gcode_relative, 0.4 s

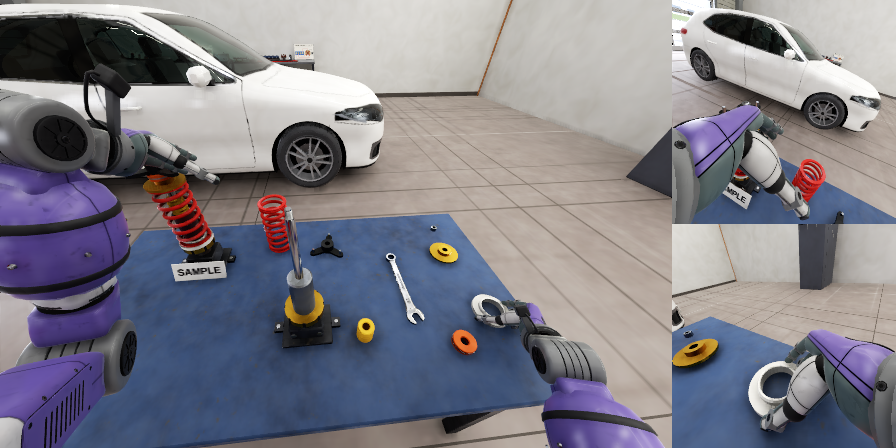R 555 -339 712, 51 36 -78, 58 -81 0, 57, tips 17 -2 124, 16 95 125, 6 44 66, -10 41 58. L 528 343 1070, 58 -40 -70, -57 -82 0, 96, tips 15 12 123, 21 -106 124, 4 -106 125, -13 -107 122. Base. Camera 186 15 1266, 75 14 -65, 18 -98 0

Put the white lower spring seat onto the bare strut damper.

T1 G91 G1 X-0.6 Y4.1 Z34.0 A0.0 B0.0 C1.0 S42.0
T1 M100 (middle) 0.0 1.0 -1.6
